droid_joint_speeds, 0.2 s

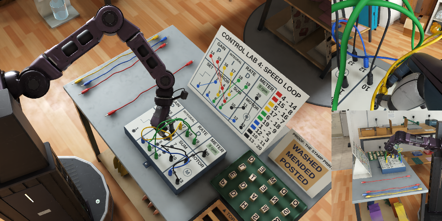R joints -40 117 -103 97 10 41 -38, -185 -530 119, -47 -26 -85, -44 90 -3, 1, tips 14 30 104, 13 50 106, 6 38 53, -8 36 47, -19 35 43. Torso joints 582. Base. Camera -690 -292 1170, 49 -21 -85, -39 -92 1

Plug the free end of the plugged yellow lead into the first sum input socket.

[-0.10, -0.20, 0.09, -0.24, -0.07, 0.12, 0.15, 1.00, -0.007, -0.033, 0.015, -0.006, 0.028, 0.014, 0.000, 0.000, 0.000, 0.000, 0.000, 0.000, 0.000, 0.000, 0.000, 0.000, 0.000, 0.000, 0.00]
